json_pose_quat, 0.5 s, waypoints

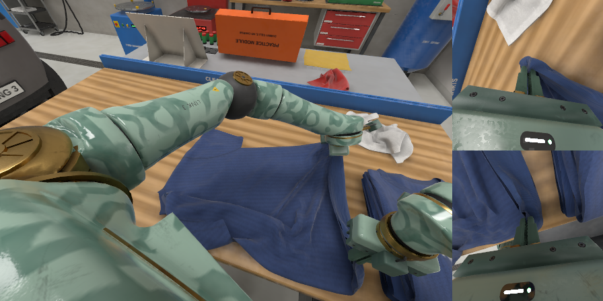R 391 -95 892, -2 0 -100, 27 -96 0, 3. L 716 76 879, 67 4 -74, -60 -57 -57, 4. Base. Head 43 49. Camera 139 53 1332, 48 45 -75, 68 -73 0
{"right": {"position": [0.391, -0.095, 0.892], "rotation": [0.001, 0.990, 0.138, -0.010], "gripper": 0.003}, "left": {"position": [0.716, 0.076, 0.879], "rotation": [0.184, -0.829, 0.428, -0.309], "gripper": 0.004}, "base": [0.000, 0.000, 0.000], "head": [0.750, 0.851]}

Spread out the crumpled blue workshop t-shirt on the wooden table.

{"right": {"position": [0.374, -0.120, 0.921], "rotation": [0.003, 1.000, -0.016, -0.011], "gripper": 0.000}, "left": {"position": [0.715, 0.072, 0.905], "gripper": 0.002}, "base": [0.000, 0.001, 0.000]}
